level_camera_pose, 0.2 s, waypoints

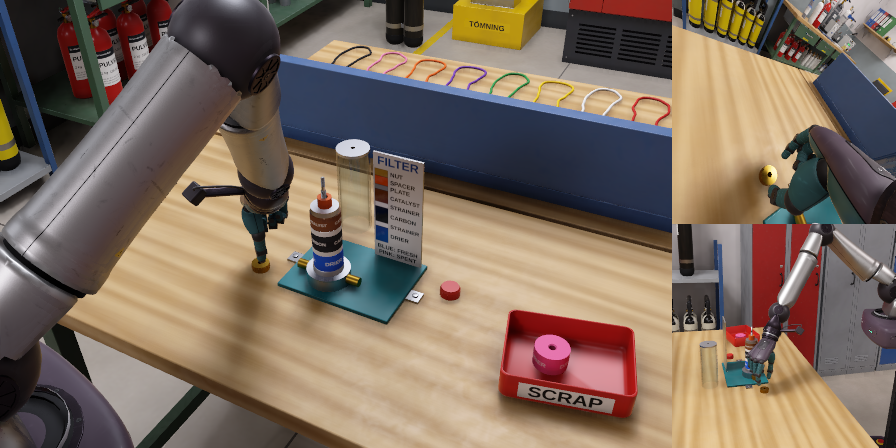R -161 713 938, -1 100 -1, -21 0 98, 26, tips 15 18 124, 15 75 125, 6 43 74, -10 40 66, -21 39 60. Base. Camera 762, -3 59 81, 100 5 0
R460678485499600499479500598026t500500500i500500500m500500500r500500500l500500500 B500500500

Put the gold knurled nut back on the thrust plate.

R460681485500600500478500598026
